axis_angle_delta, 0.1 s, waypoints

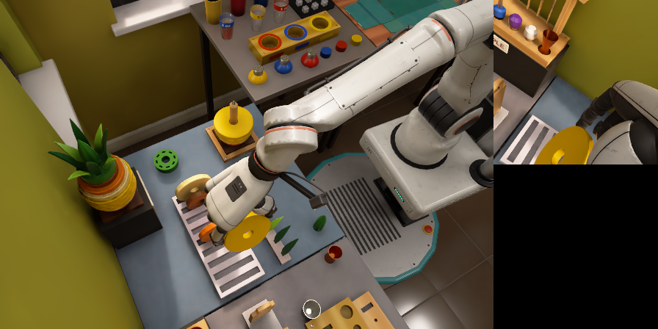R 668 77 210, -15 1 -99, 98 10 -15, 71, tips 22 4 177, 21 128 179, 9 64 89, -14 60 79, -31 59 72. Base. Camera 793 313 982, -22 -43 -88, -92 39 4

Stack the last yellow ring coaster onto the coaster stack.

position: -0.9 -2.1 1.0; rotation: 0.98 0.07 -0.17 5.6; gripper: 5.5; thumb: 0.2 3.7 -0.2; index: 0.2 -3.7 -0.2; middle: 0.0 0.0 0.0; ring: 0.0 0.0 0.0; little: 0.1 0.0 0.0
base: 0.0 0.0 0.0
